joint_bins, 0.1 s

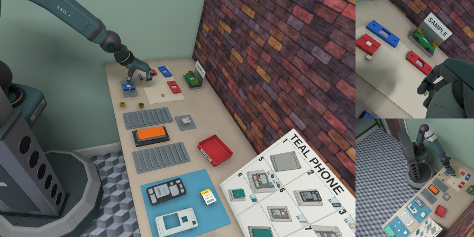R joints 70 12 121 10 1, 249 -472 53, 1 0 -100, 33 -95 1, 28, tips 16 17 107, 16 77 107, 6 43 73. Torso joints 470. Base. Camera -521 -572 665, 68 -9 -72, 3 -99 15

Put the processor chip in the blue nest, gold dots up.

131 138 114 132 127 57 128 129 128 128 127 128 128 128 128 128 128 128 128
